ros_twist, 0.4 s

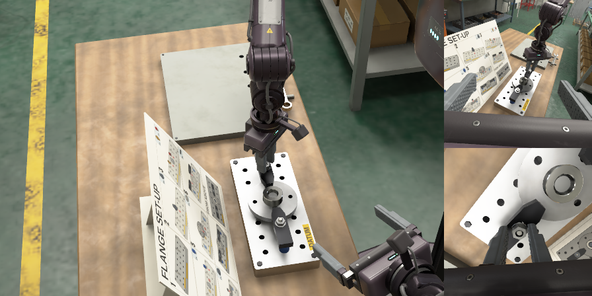R 441 -151 69, 0 0 -100, 83 56 0, 26. L 492 272 340, 11 -95 -28, -98 -15 13, 110. Base. Camera 901 826 1208, -24 -66 -71, -93 38 -4

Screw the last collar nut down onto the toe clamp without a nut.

right_twist: {linear: {x: 0.000, y: 0.001, z: -0.001}, angular: {x: 0.00, y: 0.01, z: 0.03}}
right_gripper: {position: 0.000}
left_twist: {linear: {x: 0.001, y: 0.001, z: 0.000}, angular: {x: 0.00, y: 0.00, z: 0.00}}
left_gripper: {position: 0.110}
cmd_vel: {linear: {x: 0.000, y: 0.000}, angular: {z: 0.000}}
